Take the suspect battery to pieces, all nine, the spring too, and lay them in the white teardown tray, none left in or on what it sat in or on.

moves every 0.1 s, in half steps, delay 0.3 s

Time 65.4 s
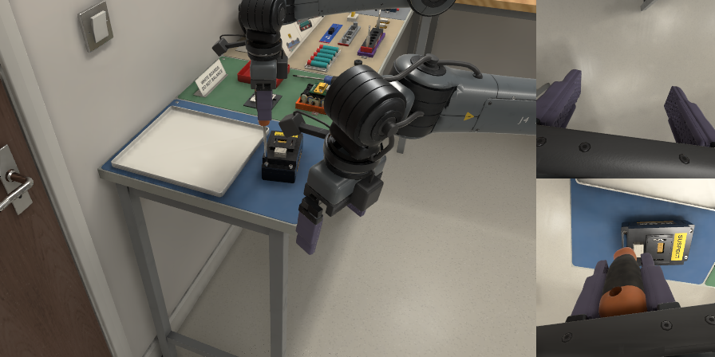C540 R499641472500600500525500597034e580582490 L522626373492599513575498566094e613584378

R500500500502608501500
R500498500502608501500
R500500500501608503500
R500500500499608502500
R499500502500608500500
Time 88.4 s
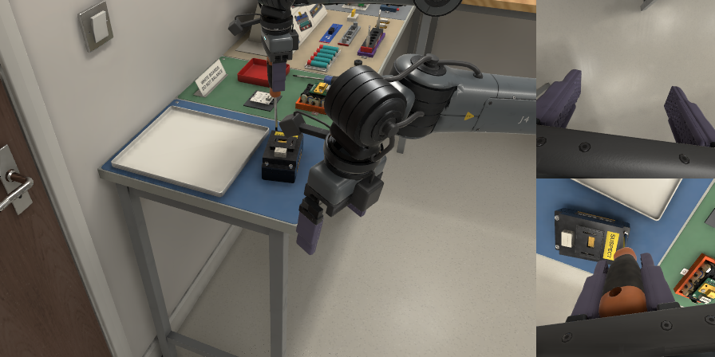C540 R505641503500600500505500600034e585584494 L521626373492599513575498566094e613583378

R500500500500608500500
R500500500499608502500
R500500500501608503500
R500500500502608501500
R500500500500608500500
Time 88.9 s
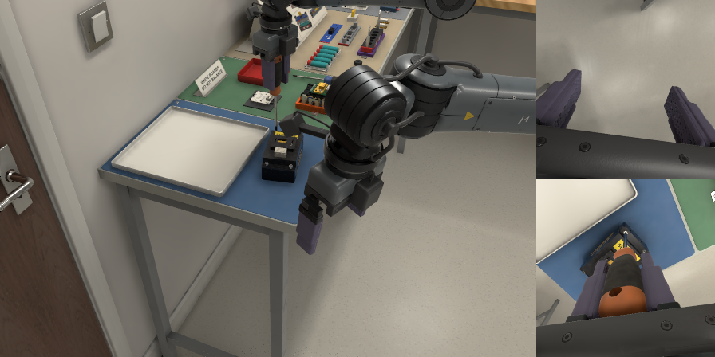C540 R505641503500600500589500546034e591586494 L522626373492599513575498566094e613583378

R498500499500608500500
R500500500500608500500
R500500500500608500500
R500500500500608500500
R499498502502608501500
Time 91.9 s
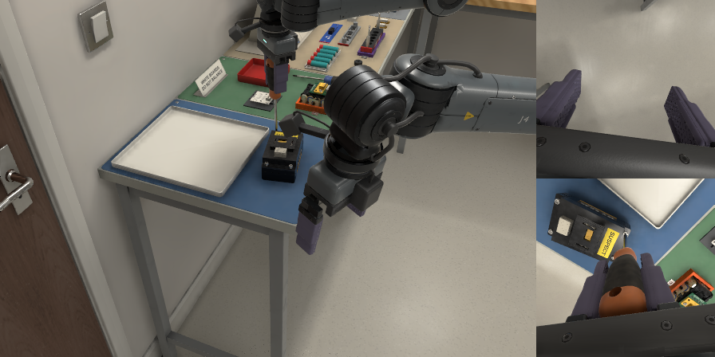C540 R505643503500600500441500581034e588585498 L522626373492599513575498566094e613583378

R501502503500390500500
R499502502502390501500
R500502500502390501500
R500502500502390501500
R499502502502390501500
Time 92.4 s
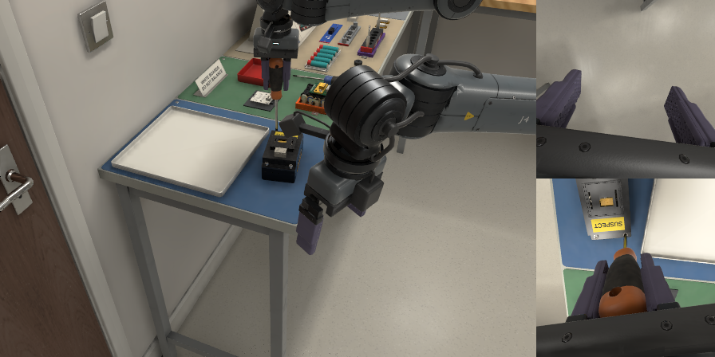C540 R505643503500600500401500490034e594586497 L522626373492599513575498566094e613583378

R499502502502392501500
R499502502502392501500
R500502500499390502500
R500502500499390502500
R498502499502390501500
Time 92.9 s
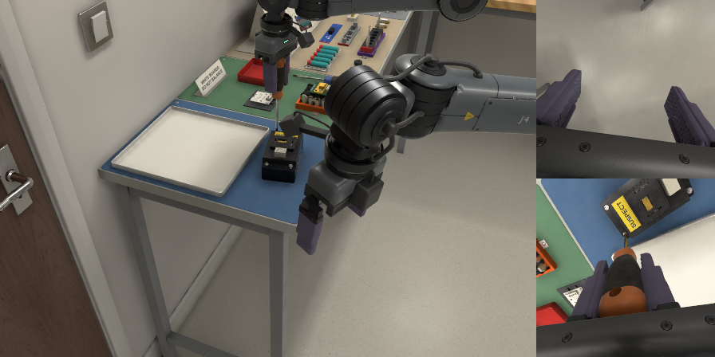C540 R505643503500600500469500405034e596587496 L521626373492599513575498566094e613583378

R498502499502392501500
R500502500500390500500
R500502500499390502500
R500502500500390500500
R498502499500392500500
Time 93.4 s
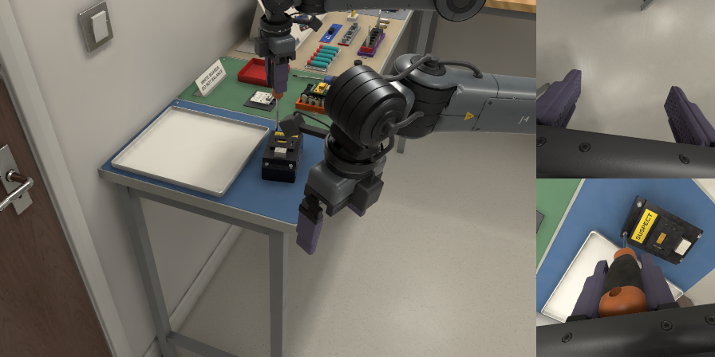C540 R505643503500600500567500426034e594586495 L521626373492599513575498566094e613583378

R500502500500392500500
R501502498500392500500
R500502500500392500500
R500502500498392499500
R500502500500392500500
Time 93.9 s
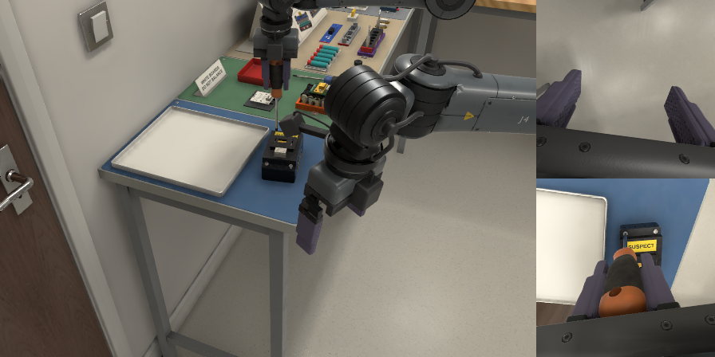C540 R505643503500600501598499521034e589585495 L521626373492599513575498566094e613583378

R500502500500390500500e490498504
R500502500500392500500e499502502
R503502499500392500500e503502503
R502502501500392500500e503500503
R500502500500400500500e497498503
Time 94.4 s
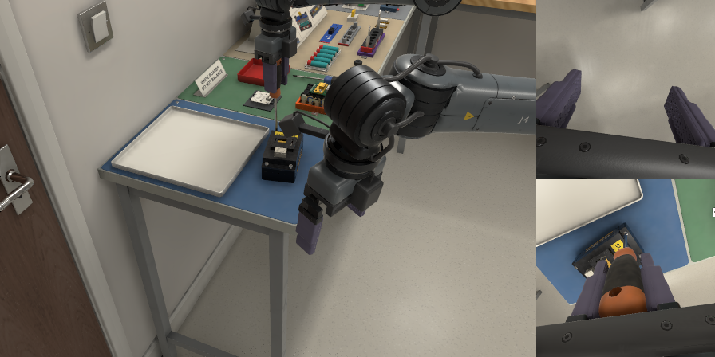C540 R505643503500600501531499595034e585584496 L521626373492599513575498566094e613584378

R500502500501438498500
R500502500501478498500
hold
hold
R502494501500512500500
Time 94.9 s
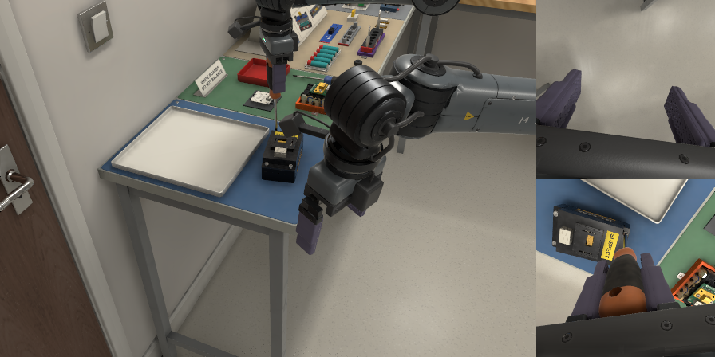C540 R505643503500600501472500596034e584584496 L521626373492599513575498566094e613584378

R502488501499526502500
R500490500500560500500
R497496501500592500500
R498500499500606500500
R500500500502608501500
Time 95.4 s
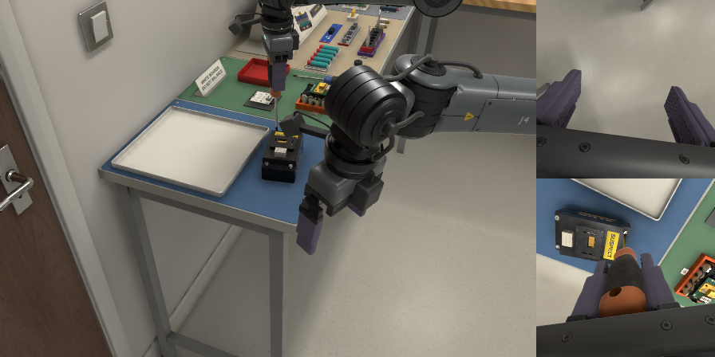C540 R505641503500600500495500600034e585584493 L522626373492599513575498566094e613584378

R500500500502608501500
R500498500502608501500
R500498500499608502500
R500500500499608502500
R500500500500608500500
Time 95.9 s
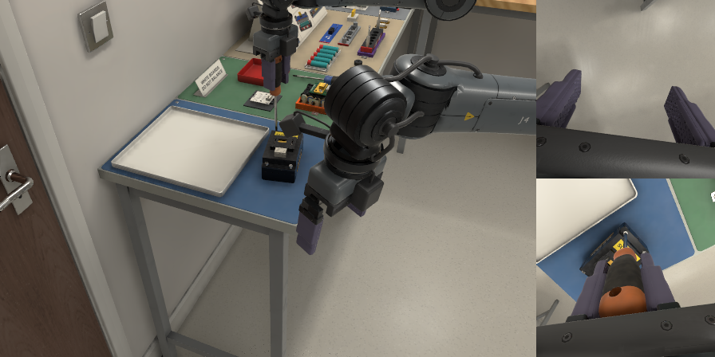C540 R505641503500600501584499555034e591586494 L521626373492599513575498566094e613584378

R500500500500608500500
R500500500500608500500
R500500500502608501500
R499498502502608501500
R499498502500608500500
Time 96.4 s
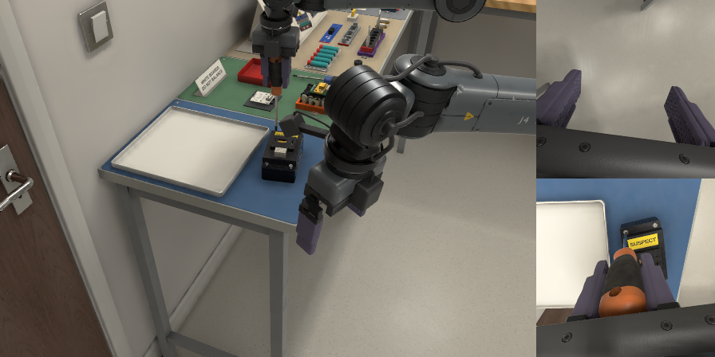C540 R505641503500600500584500446034e595587495 L522626373492599513575498566094e613584378

R500500500500608500500
R499500497500608500500
R500500500500608500500
R499500502500608500500
R499500502500608500500
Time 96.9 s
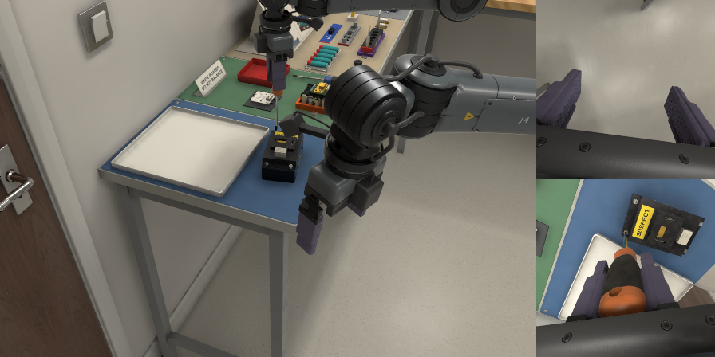C540 R505641503500600500506500400034e595587497 L522626373492599513575498566094e613584378

R500500500500610500500
R501500498500608500500
R500500500500608500500
R500498500502608501500e473494508
R500498500502608501500
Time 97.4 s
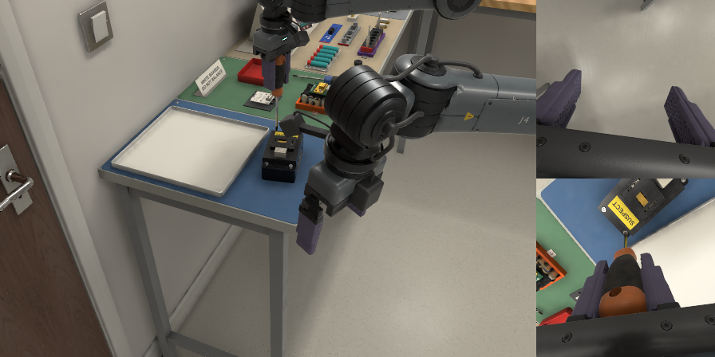C540 R505641503500600500411500454034e592586499 L522626373492599513575498566094e613584378

R498500499500608500500
R500500500500608500500
R500500500500608500500e493498501
R499500502500608500500e503500499
R502500501500608500500e503502499
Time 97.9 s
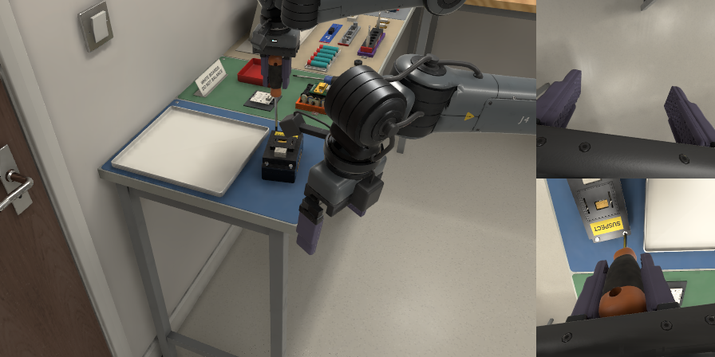C540 R505641503500600500416499554034e585584500 L521626373492599513575498566094e613584378

R498500499499602502500e503502499
R500506500500564500500
R502510501500520500500
R500506500500494500500
R500504500501476498500
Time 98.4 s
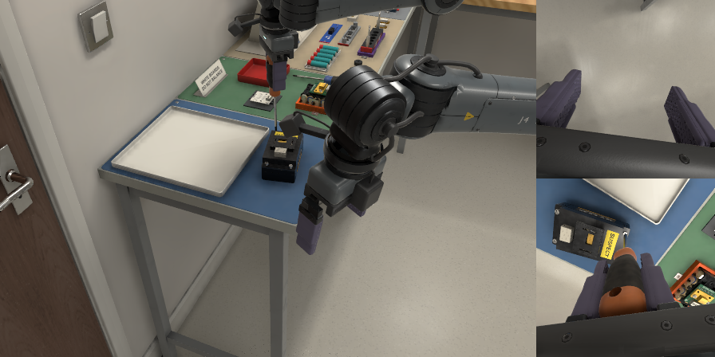C540 R505642503500600500480500598034e586584500 L522626373492599513575498566094e613584378

R502502501500442500500
R502502501500408500500
R502502501502394501500
R502502501503390499500
R500502500503390499500
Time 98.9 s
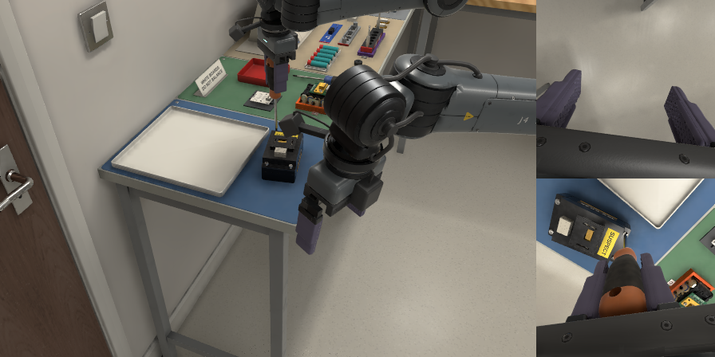C540 R505643503500600500441500581034e589585498 L522626373492599513575498566094e613584378

R501502503501392498500
R501502503500390500500
R502502501502390501500
R500502500502390501500
R499502502502392501500
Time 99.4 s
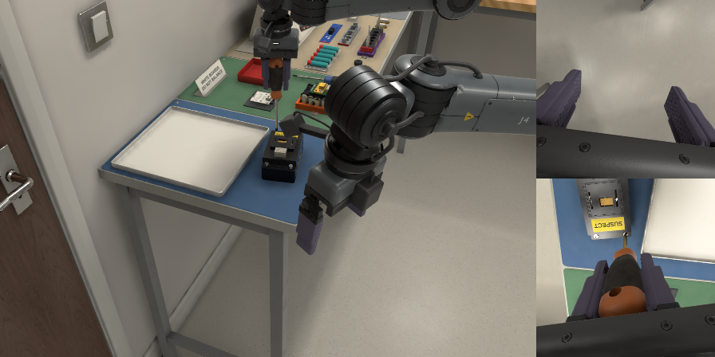C540 R505642503500600499402500479034e594586497 L521626373492599513575498566094e613584378

R499502502502392501500
R500502500502390501500
R500502500502390501500
R500502500500392500500
R499502502500392500500
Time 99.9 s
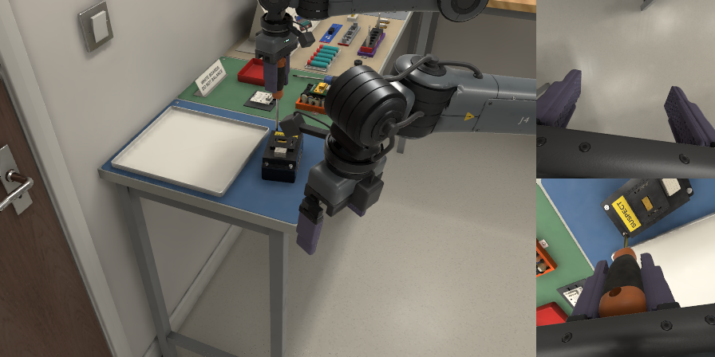C540 R506642503500600500469500405034e596587496 L521626373492599513575498566094e613584378

R500502500500390500500
R498502499502390501500
R498502499502392501500
R500502500500392500500
R500502500500392500500
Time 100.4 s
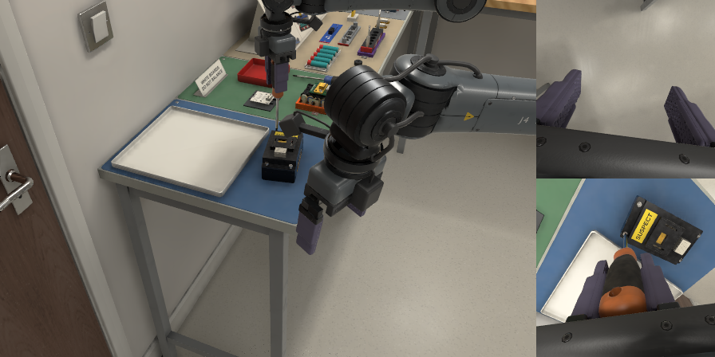C540 R505642503501600500567500426034e594587495 L522626373492599513575498566094e613584378

R500502500500392500500
R500502500500392500500
R500502500500392500500
R500502500500392500500
R500502500500392500500
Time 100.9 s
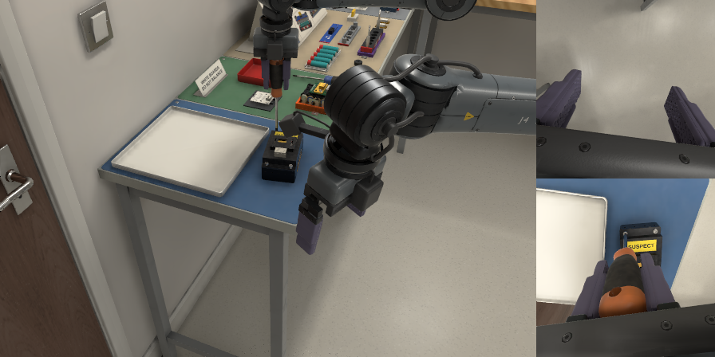C540 R505642503500600500599500510034e590586495 L521626373492599513575498566094e613584378

R500502500500392500500e487494505
R500502500500392500500e500498504
R502502501500390500500e500500504
R502502501500390500500e501500503
R500502500501400498500e498500504
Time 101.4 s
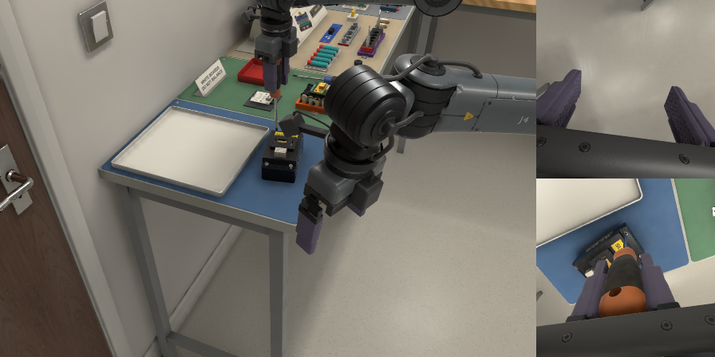C540 R505642503500600501541499591034e585584496 L521626373492599513575498566094e613584378

R500502500501440498500
R500502500500480500500
R502502501500498500500
hold
hold
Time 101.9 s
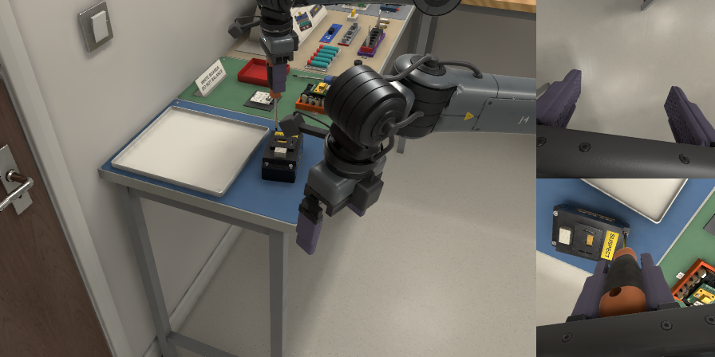C540 R505642503500600500472499596034e585584496 L521626373492599513575498566094e613584378

R502494501500510500500
R502486501500526500500
R500488500500558500500
R498494499500590500500
R500500500500604500500
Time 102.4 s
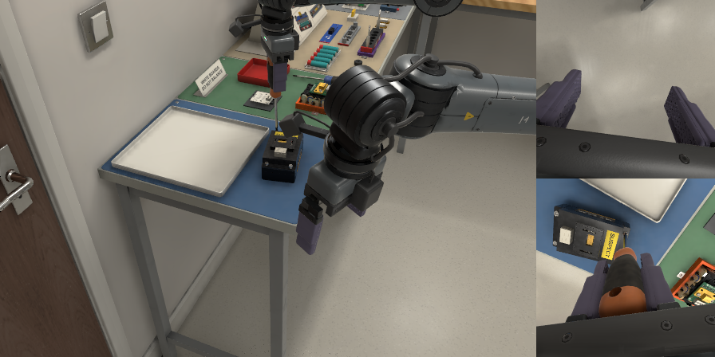C540 R506641503500600500480500598034e585584494 L522626373492599513575498566094e613584378

R500500500500606500500
R499500502502604501500
R500498500502604501500
R500500500500606500500
R500500500499604502500
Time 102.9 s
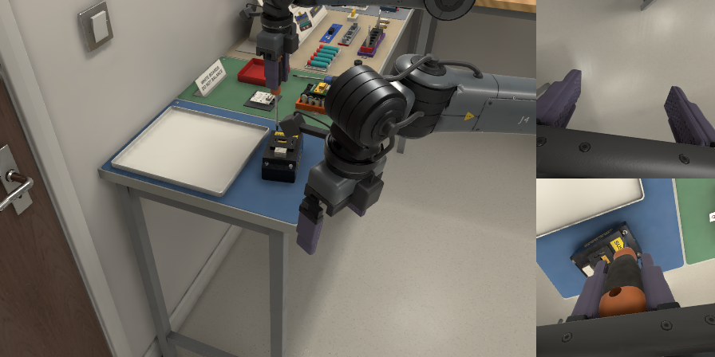C540 R505640503500600501568500573034e591586494 L521626373492599513575498566094e613584378

R500500500502604501500
R500500500500604500500
R500498500500604500500
R500498500500606500500
R500500500500606500500
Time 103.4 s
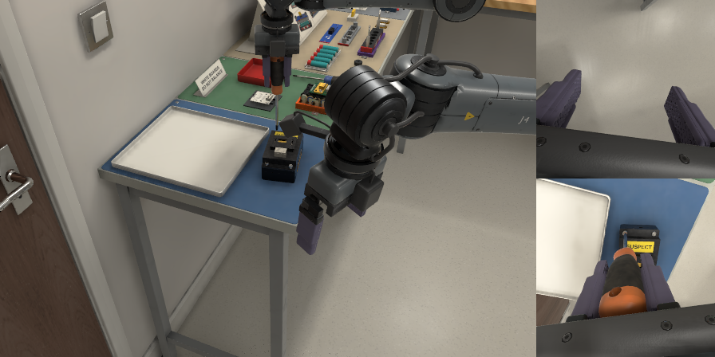C540 R506641503500600500598500481034e595586495 L521626373492599513575498566094e613584378

R500500500500604500500
R500500500502604501500
R500500500502606501500
R500500500500606500500
R500500500500604500500
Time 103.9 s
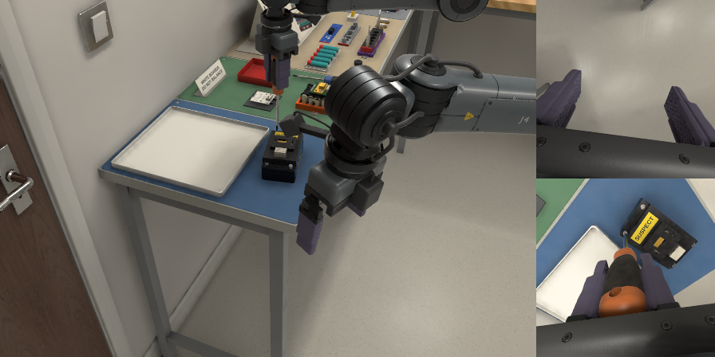C540 R506640503500600501526501403034e596587497 L521626373492599513575498566094e613584378

R500498500500604500500
R500498500500606500500
R498500499500604500500
R500498500500604500500
R510492498500606500500e487496516
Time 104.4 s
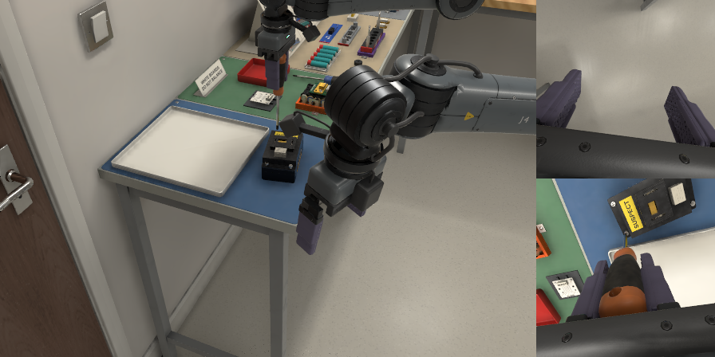C540 R506640503500600500431500428034e594586499 L522626373492599513575498566094e613584378

R523488497500606500500e496498529
R542490492502604501500e514500539
R557498487500604500500e531502539
R551500487500606500500e534502527
R534500492500606500500e531502515
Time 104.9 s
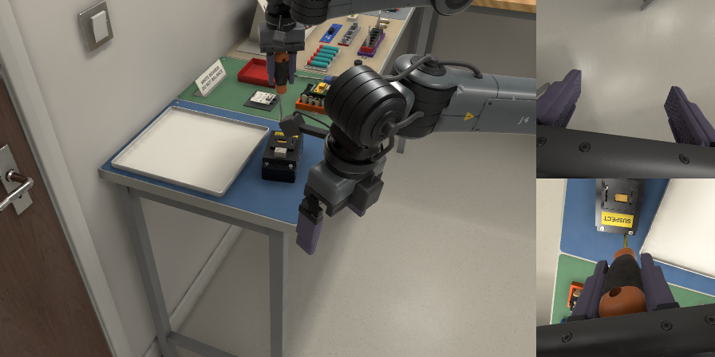C540 R513638501499600501402499520034e593586505 L521626373492599513575498566094e613584378

R517500496500606500500e517502507
R505500498498606499500e504502502
R500498500500606500500e499500502
R497498501500606500500e499500502
R499500502500606500500e497500503
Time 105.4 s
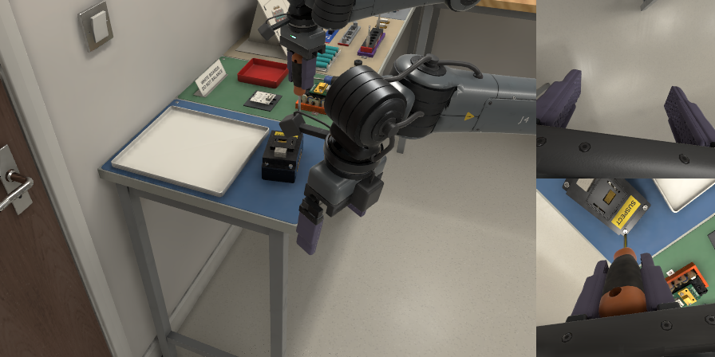C540 R519639500500600500456500590034e599586509 L522626373492599513575498566094e613584378

R500500500500598500500
R500500500502560501500
hold
R500500500500502500500
hold
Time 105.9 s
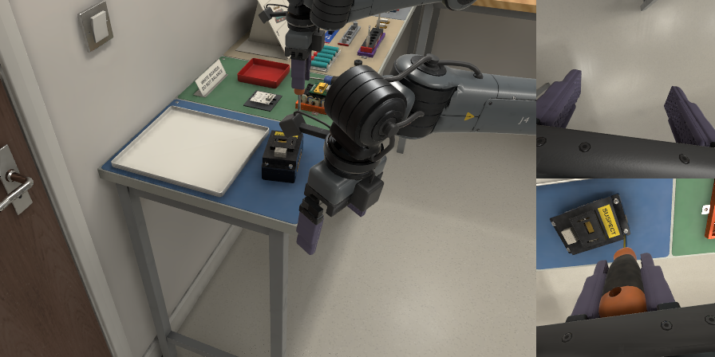C540 R519639500500600501541499591034e598586511 L521626373492599513575498566094e613584378

R500500500
R500512500
R502524501
R500522500
R500514500
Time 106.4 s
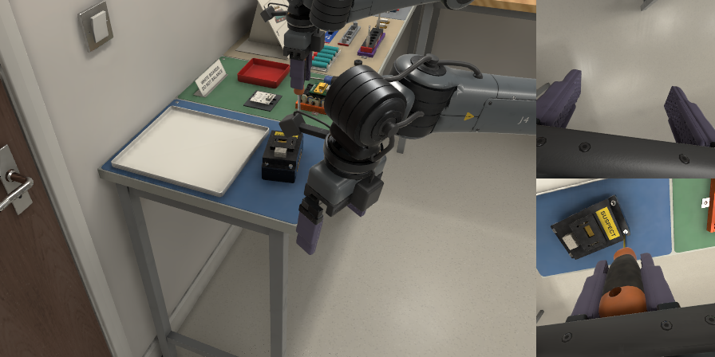C540 R519641500500600501541500591034e598586509 L521626373492599513575498566094e613584378

R499506502500498500500
R502504501500494500500
R502504501500486500500
R502504501500476500500
R502504501501454498500
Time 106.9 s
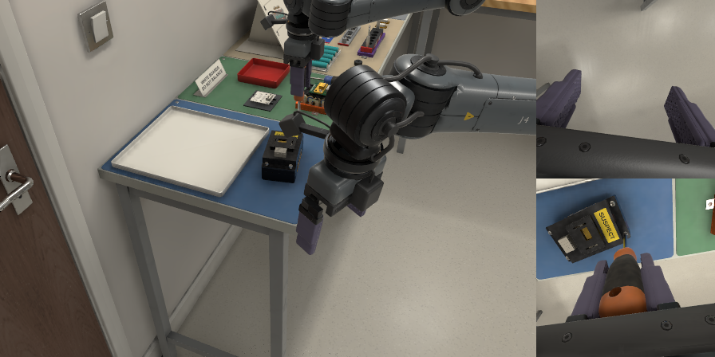C540 R519643500500600500538500593034e599587504 L521626373492599513575498566094e613584378

R502504501501432498500
R502504501500412500500
R502504501500406500500
R502504501502438501500
R502504501502478501500
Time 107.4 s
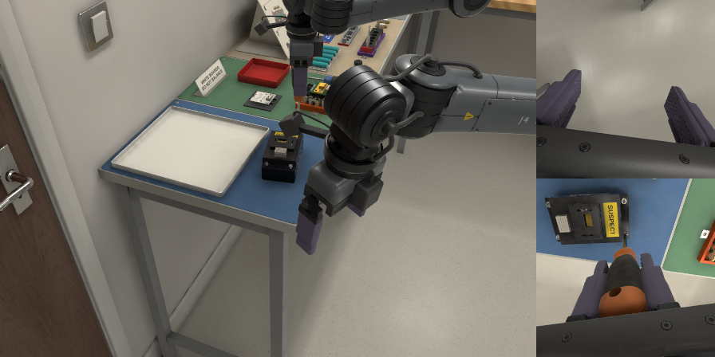C540 R519643500500600500480500598034e602587502 L521626373492599513575498566094e613584378

hold
R502504501
R502504501500492500500
R502504501500454500500
R502502501502414501500
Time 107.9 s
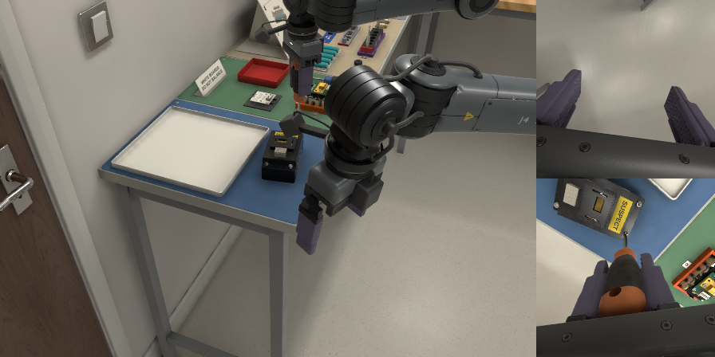C540 R519643500500600500462500593034e603588501 L521626373492599513575498566094e613584378

R502502501502396501500
R502502501500392500500
R502502501503392499500
R502502501502392501500
R501502503500392500500
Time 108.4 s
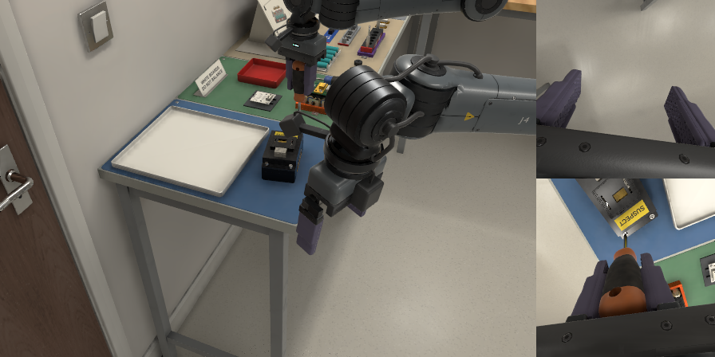C540 R519643500500600500409500542034e607588499 L521626373492599513575498566094e613584378

R499502502503392499500
R500502500502394501500
R501502503502394501500
R500502500502392501500
R499502502500392500500
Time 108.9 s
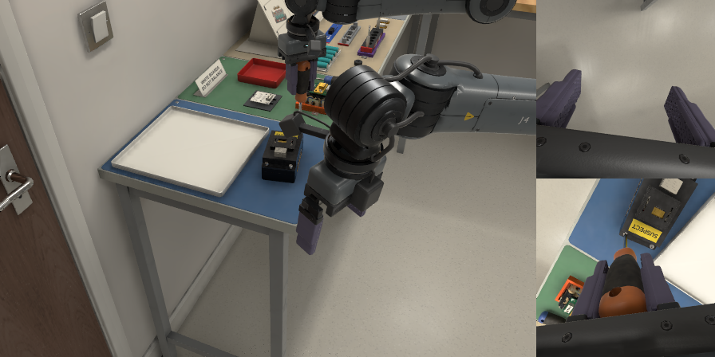C540 R519643500500600500417500444034e610588496 L521626373492599513575498566094e613584378

R499502502500392500500
R500502500502392501500
R500502500502392501500
R500502500500394500500
R500502500500394500500e479498487
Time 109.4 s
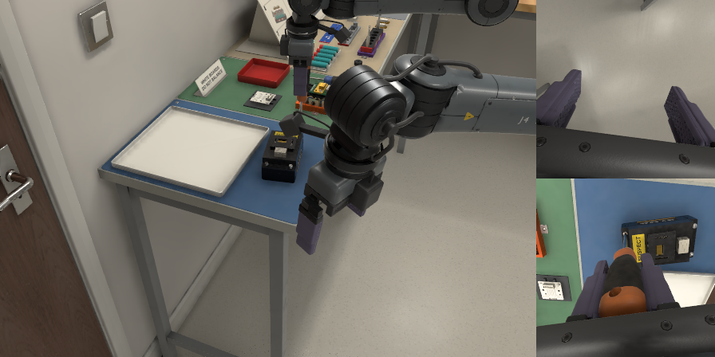C540 R519643500500600500516500401034e609588493 L521626373492599513575498566094e613584378

R500502500500392500500
R500502500500392500500
R500502500500392500500
R500502500500394500500
R500502500500394500500
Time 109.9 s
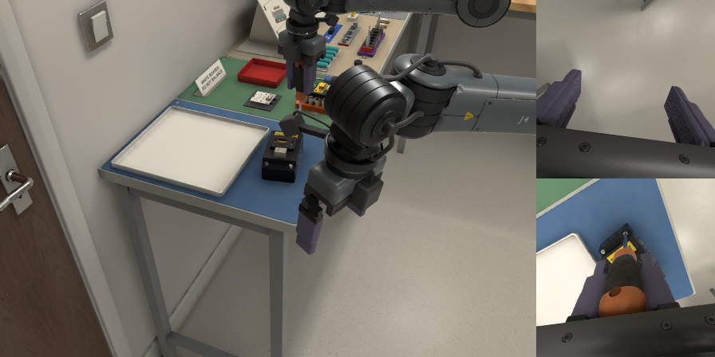C540 R519643500500600500593500463034e604588489 L521626373492599513575498566094e613584378

R502502501500392500500
R502502501500392500500e491498501
R502502501500394500500e502500505
R502502501500394500500e501502503
R500502500500394500500e499502502
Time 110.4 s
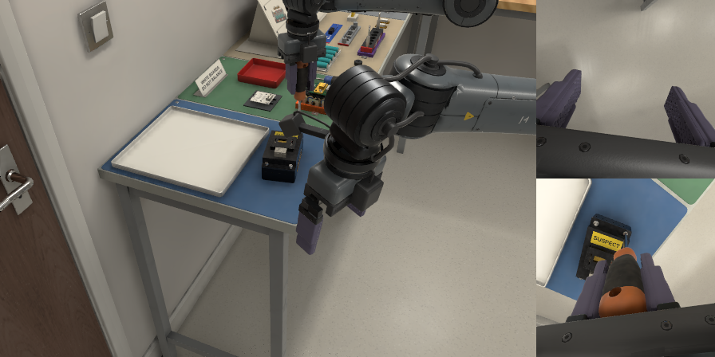C540 R519643500500600500585500552034e599587488 L521626373492599513575498566094e613584378

R500502500501394498500e500500504
R500502500501394498500e500500504
R502502501500400500500
R502502501500438500500
hold
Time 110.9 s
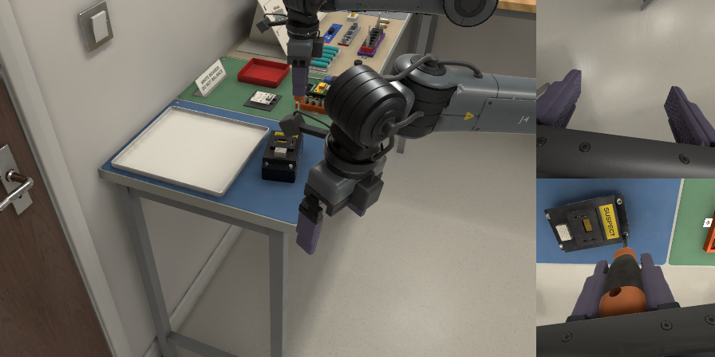C540 R519643500500600500491500600034e599587488 L521626373492599513575498566094e613584378

R502502501500498500500
hold
hold
R500494500501510498500
R500488500500526500500
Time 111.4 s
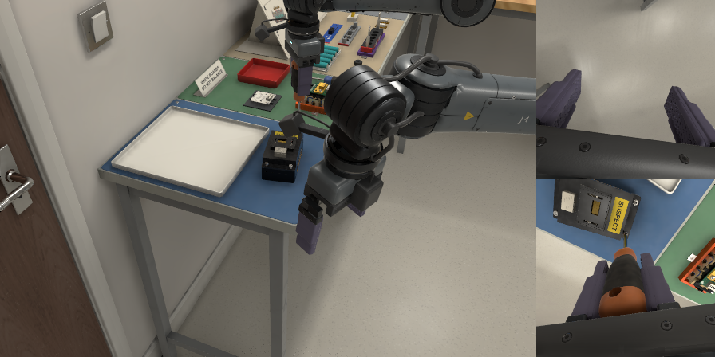C540 R519643500499600500473500596034e597587487 L521626373492599513575498566094e613584378

R499490502500560500500
R499496502500592500500
R500498500500606500500
R500500500500608500500
R498500499502608501500
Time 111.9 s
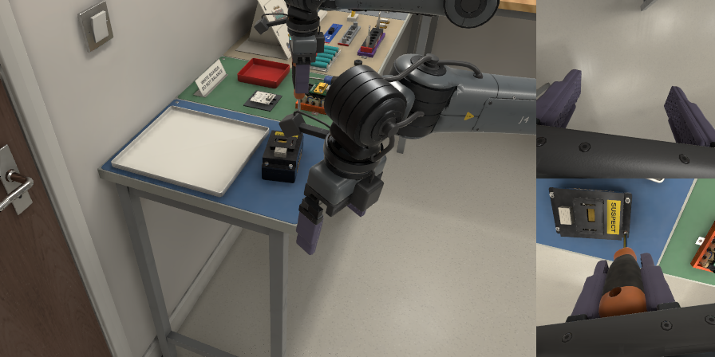C540 R519641500500600500526500597034e600587486 L522626373492599513575498566094e613584378

R500500500502608501500
R500500500499608502500
R500500500499608502500
R500500500500608500500
R500500500500608500500
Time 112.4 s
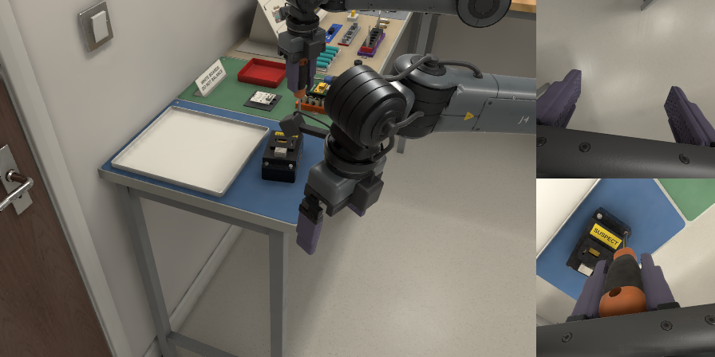C540 R519641500500600500593500536034e606588490 L522626373492599513575498566094e613584378

R500498500500608500500
R500498500500608500500
R500500500500608500500
R500500500500608500500
R500500500500608500500
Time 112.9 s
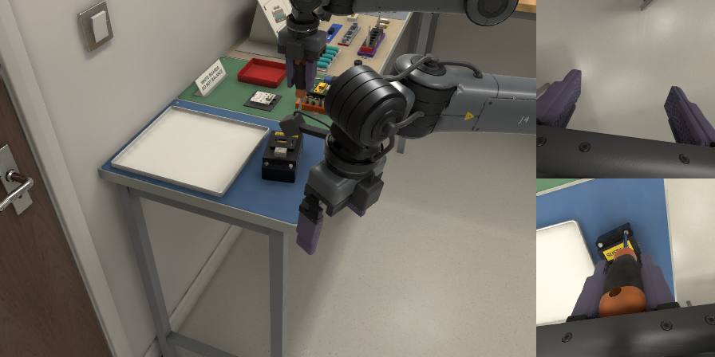C540 R519641500500600500578500437034e609588493 L521626373492599513575498566094e613584378

R500500500500608500500
R499500502500608500500
R499500502500608500500
R498500499500608500500
R500500500500608500500
